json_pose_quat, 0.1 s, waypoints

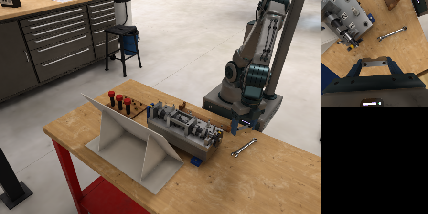R 467 208 197, 0 0 -100, -86 51 0, 71. Base. Camera 1190 402 783, -63 -52 -58, -64 77 0
{"arm": {"position": [0.467, 0.208, 0.197], "rotation": [0.000, 0.497, -0.867, 0.001], "gripper": 0.071}, "base": [0.000, 0.000, 0.000]}

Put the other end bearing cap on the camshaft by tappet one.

{"arm": {"position": [0.481, 0.175, 0.216], "rotation": [0.002, 0.567, -0.823, 0.002], "gripper": 0.061}}
